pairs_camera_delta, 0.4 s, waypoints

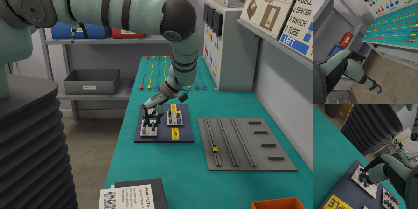R -13 66 944, 1 91 41, -100 0 4, 3, tips 12 28 105, 13 50 106, 5 37 61. L -351 -300 1271, 1 91 42, -39 39 -84, 81, tips 13 10 103, 18 -89 104, 3 -89 105. Base. Camera 511, -2 -91 -42

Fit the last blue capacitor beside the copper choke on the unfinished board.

R: position x=-1 y=+9 z=+4 rotation rx=+0.0 ry=-0.1 rz=-0.2 grip=-2 thumb thumb_x=+0 thumb_y=+3 thumb_z=-1 index index_x=+0 index_y=-3 index_z=-1 middle middle_x=+0 middle_y=+0 middle_z=+0 | L: position x=+0 y=+0 z=+0
